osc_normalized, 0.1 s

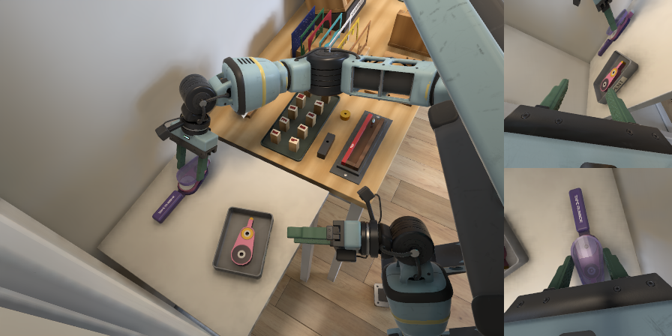R 699 -204 45, 23 40 -89, 87 -50 0, 54. L 428 -18 111, 99 -5 -15, -16 -23 -96, 70. Base. Camera 429 234 774, 13 -52 -84, -99 -9 -10

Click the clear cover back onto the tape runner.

[-0.001, 0.009, -0.018, -0.006, -0.012, 0.000, 0.26, 0.000, 0.000, 0.000, 0.000, 0.000, 0.000, -0.28, 0.000, 0.000, 0.000]
